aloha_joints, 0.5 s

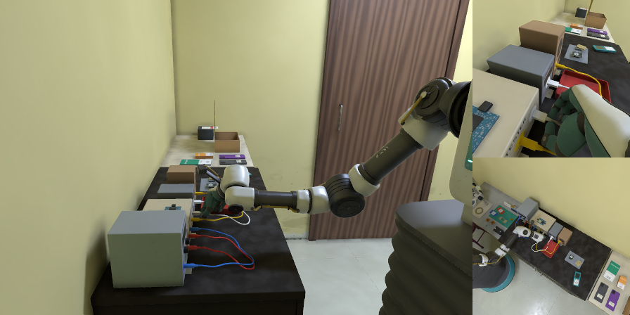R joints 21 24 70 -15 -69 106, 535 -531 35, 49 -2 -87, -12 -99 -5, 0, tips 17 34 106, 19 55 108, 7 43 74, -10 40 66, -21 39 59. Torso joints 456. Base. Camera 595 436 538, -17 -94 -30, -98 17 1
[0.375, 0.420, 1.226, -0.259, -1.207, 1.841, 0.00, 0.017, 0.034, 0.106, 0.019, 0.055, 0.108, 0.007, 0.043, 0.074, -0.010, 0.040, 0.066, -0.021, 0.039, 0.059, 0.456, 0.000, 0.000, 0.000]

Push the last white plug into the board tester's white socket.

[0.398, 0.412, 1.194, -0.269, -1.194, 1.838, 0.00, 0.018, 0.040, 0.104, 0.020, 0.047, 0.105, 0.007, 0.043, 0.072, -0.010, 0.040, 0.064, -0.021, 0.039, 0.057, 0.457, 0.000, 0.000, 0.000]
